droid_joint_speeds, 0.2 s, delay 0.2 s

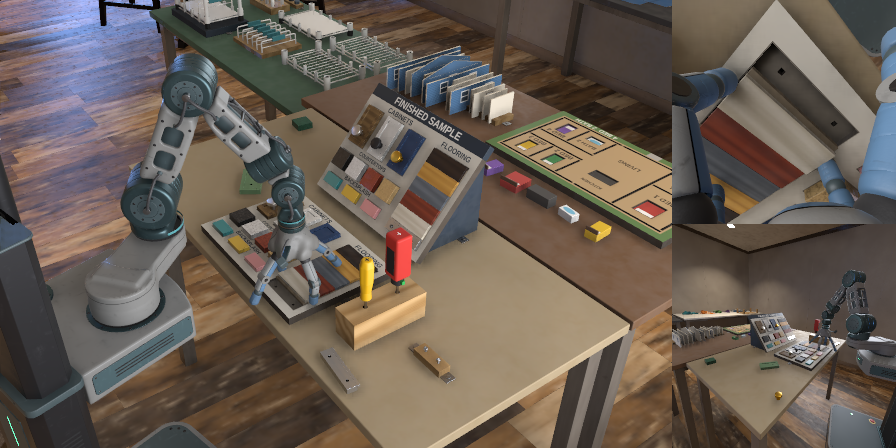R joints -26 73 16 134 -1 28 -123, 413 -130 37, 3 -1 -100, 22 97 0, 114, tips 0 -67 157, 110 0 149, 0 66 157, -109 0 149. Torso joints 575. Base. Camera -487 -1103 1137, 59 56 -58, 68 -73 -1

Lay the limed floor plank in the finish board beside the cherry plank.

[0.00, 0.00, 0.00, 0.00, 0.00, 0.00, 0.00, 0.25, 0.000, -0.018, 0.000, 0.000, 0.000, 0.000, 0.000, 0.027, 0.000, 0.000, 0.000, 0.000, 0.000, 0.000, 0.000, 0.00]
